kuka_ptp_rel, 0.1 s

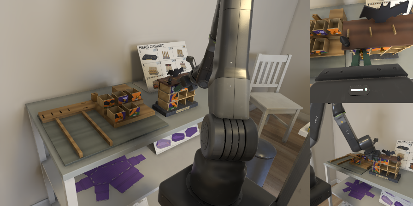R joints 40 34 118 -71 -29 39, 498 -261 143, 71 0 -70, 0 -100 0, 11. Torso joints 469. Base. Camera -162 448 547, 68 -58 -45, -62 -78 7

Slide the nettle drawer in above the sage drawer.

GRIP(26.2)
